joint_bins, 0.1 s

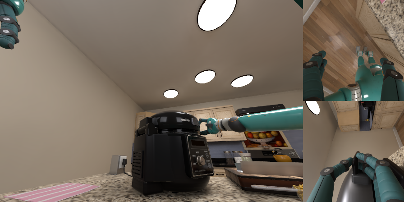R joints 8 98 22 86 -45 -3 -39, 632 -588 1220, 98 -2 17, 17 0 -98, 3, tips 0 -7 145, 12 15 147, -12 10 144. L joints 163 80 -94 94 -47 115 -35, 382 242 1242, 0 0 -100, 0 -100 0, 126, tips 0 75 145, 12 -74 147, -12 -74 147. Torso joints 411. Camera 161 -29 1052, 79 -38 48, -43 -90 0

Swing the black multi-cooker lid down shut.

126 129 129 129 129 127 129 0 128 128 128 128 129 129 128 128 128 128 128 128 128 128 128 128 255 128 128 128 128 128 128 128 128 128 128
